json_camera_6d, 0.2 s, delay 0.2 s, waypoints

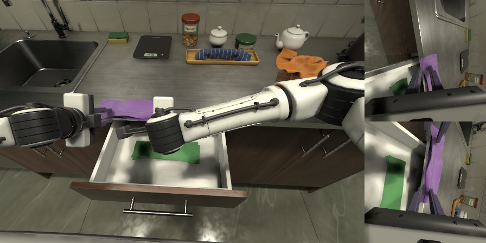R -72 -13 543, -17 -12 98, 3 -99 -12, 24. L -251 -20 550, 3 -11 99, 4 -99 -12, 25. Base. Head 3 52. Camera 1344, 0 -61 -79
{"right": {"position": [-0.072, -0.013, 0.543], "rotation": [-0.986, -0.014, -0.168, 0.035, -0.992, -0.120], "gripper": 0.024}, "left": {"position": [-0.251, -0.020, 0.550], "rotation": [-0.999, -0.039, 0.028, 0.036, -0.993, -0.116], "gripper": 0.025}, "base": [0.000, 0.000, 0.000], "head": [0.052, 0.909]}

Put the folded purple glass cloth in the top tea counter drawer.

{"right": {"position": [-0.072, -0.013, 0.542], "rotation": [-0.986, -0.014, -0.167, 0.034, -0.993, -0.114], "gripper": 0.019}, "left": {"position": [-0.251, -0.020, 0.550], "rotation": [-0.999, -0.037, 0.031, 0.034, -0.993, -0.109], "gripper": 0.017}, "base": [0.000, 0.000, 0.000], "head": [0.051, 0.907]}
